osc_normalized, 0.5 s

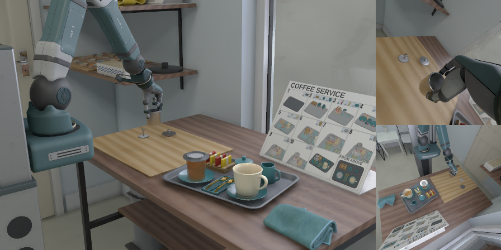R 492 186 154, 0 1 -100, 93 36 1, 32, tips 15 13 124, 15 76 125, 6 45 63. Base. Camera -287 -1201 586, 53 79 -29, 83 -56 -2

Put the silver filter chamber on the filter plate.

[-0.083, -0.730, -0.001, 0.001, 0.001, -0.400, 0.64, 0.000, 0.000, 0.000, 0.000, 0.000, 0.000, 0.000, 0.000, 0.000, 0.000, 0.000, 0.000]
